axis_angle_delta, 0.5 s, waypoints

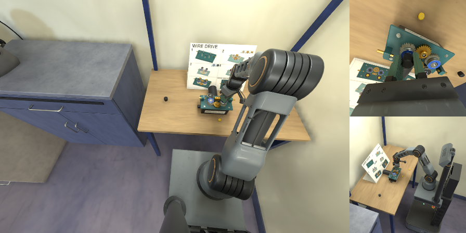R 498 -94 131, 0 0 -100, -58 82 0, 26. Base. Head 5 60. Camera 7 172 716, 50 4 -86, 8 -100 0

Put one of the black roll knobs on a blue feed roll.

position: 0.0 0.0 -0.1; rotation: 0.00 0.00 -1.00 36.6; gripper: 4.1
base: 0.0 0.0 0.0
